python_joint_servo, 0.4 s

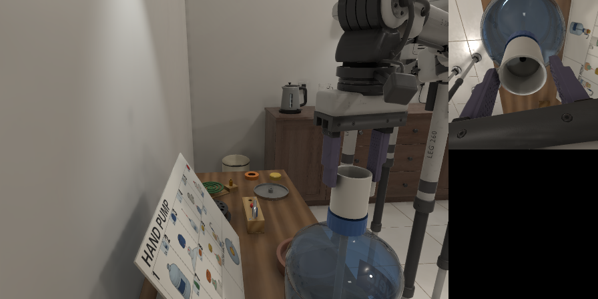R joints -67 108 89 64 74 98 -72, 759 350 335, 0 0 -100, 96 -27 0, 61. Torso joints 667. Base. Camera 1105 607 504, -45 -84 -31, -88 48 -2
arm.servo_j([-1.172, 1.881, 1.562, 1.110, 1.293, 1.715, -1.259])
arm.gripper.move(0.061)
torso.move(0.667)
base.move(0.000, 0.000, 0.000)

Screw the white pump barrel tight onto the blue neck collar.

arm.servo_j([-1.165, 1.921, 1.629, 1.100, 1.228, 1.684, -2.129])
